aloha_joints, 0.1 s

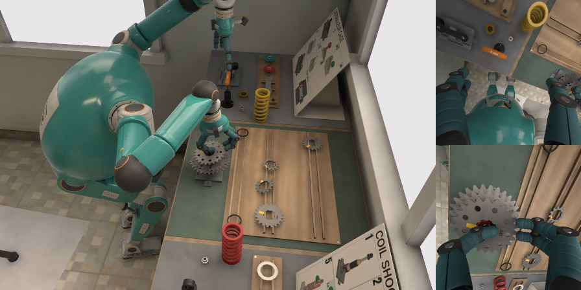R joints 123 124 -58 136 -64 93 -135, 358 -352 92, 19 0 -98, 98 -1 19, 26, tips 0 -24 130, 12 19 131, -12 19 131. L joints 157 33 -66 71 -62 115 -8, 437 -53 251, 0 0 -100, 0 -100 0, 126, tips 0 75 145, 12 -74 147, -12 -74 147. Torso joints 259. Base. Camera 162 -1197 958, 16 70 -70, 98 -22 0
[2.734, 0.582, -1.144, 1.237, -1.088, 2.004, -0.139, 1.00, 0.000, 0.075, 0.145, 0.012, -0.074, 0.147, -0.012, -0.074, 0.147, 2.140, 2.169, -1.013, 2.368, -1.112, 1.623, -2.349, 0.21, 0.000, -0.024, 0.130, 0.012, 0.019, 0.131, -0.012, 0.019, 0.131, 0.259, 0.000, 0.000, 0.000]

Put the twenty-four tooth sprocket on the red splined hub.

[2.734, 0.582, -1.145, 1.236, -1.088, 2.004, -0.140, 1.00, 0.000, 0.075, 0.145, 0.012, -0.074, 0.147, -0.012, -0.074, 0.147, 2.134, 2.152, -1.015, 2.354, -1.106, 1.634, -2.391, 0.09, 0.000, -0.019, 0.128, 0.012, 0.017, 0.130, -0.012, 0.017, 0.130, 0.259, 0.000, 0.000, 0.000]
